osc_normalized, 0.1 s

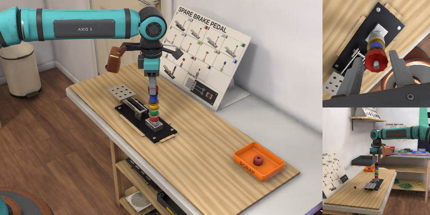R 515 -478 184, 0 0 -100, -86 -52 0, 42. Camera -416 -1116 887, 69 45 -57, 54 -84 -1

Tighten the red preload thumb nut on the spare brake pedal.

[0.005, 0.003, 0.001, 0.000, 0.000, 0.000, 1.00]
